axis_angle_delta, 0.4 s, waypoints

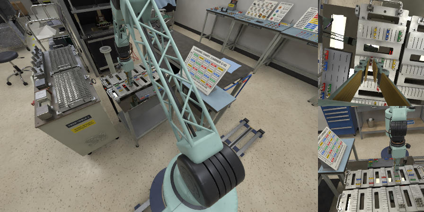R 916 -104 70, 0 0 -100, 100 7 0, 13. Camera 43 167 795, 53 -36 -77, -56 -83 0

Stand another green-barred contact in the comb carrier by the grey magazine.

position: -0.8 -1.5 2.2; rotation: -0.02 0.00 -1.00 0.2
